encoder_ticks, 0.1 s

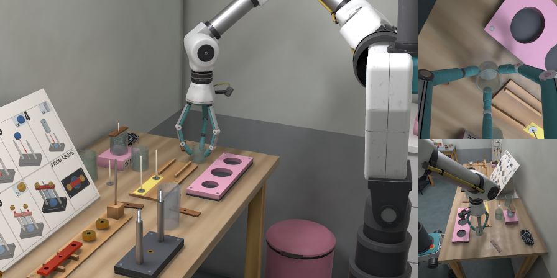R joints -45 136 20 101 -63 50 119, 517 -295 34, 1 0 -100, 0 100 0, 37, tips 0 -22 199, 22 14 199, -22 13 199. Torso joints 293. Base. Camera 93 1435 755, 21 -91 -36, -97 -23 3
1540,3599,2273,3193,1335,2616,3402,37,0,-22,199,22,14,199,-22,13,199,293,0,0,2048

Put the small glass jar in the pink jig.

1569,3609,2278,3218,1336,2629,3406,22,0,-15,197,12,8,197,-13,7,197,293,0,0,2048
